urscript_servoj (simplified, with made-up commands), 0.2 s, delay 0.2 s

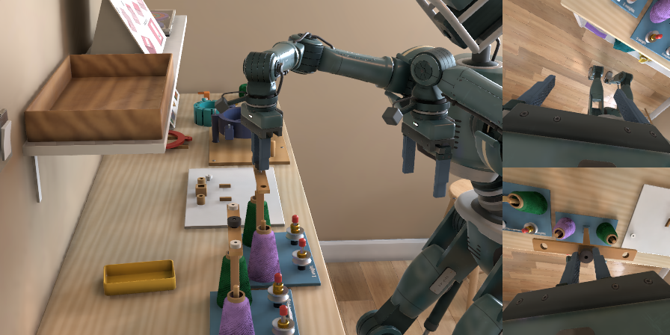R joints 105 11 -92 68 -77 96 -131, 525 -27 242, 1 -1 -100, 15 -99 1, 24. L joints 127 71 -92 125 -61 109 -122, 307 286 301, 0 0 -100, 0 -100 0, 110. Torso joints 338. Base. Camera 964 1445 830, -25 -90 -36, -96 27 0
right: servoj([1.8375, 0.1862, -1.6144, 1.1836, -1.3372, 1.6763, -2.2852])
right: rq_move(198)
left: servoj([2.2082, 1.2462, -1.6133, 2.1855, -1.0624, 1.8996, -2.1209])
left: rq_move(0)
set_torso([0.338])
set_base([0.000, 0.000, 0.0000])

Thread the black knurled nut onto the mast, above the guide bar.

right: servoj([1.8305, 0.1889, -1.6174, 1.1900, -1.3419, 1.6682, -2.2826])
right: rq_move(212)
set_base([0.000, 0.000, 0.0002])
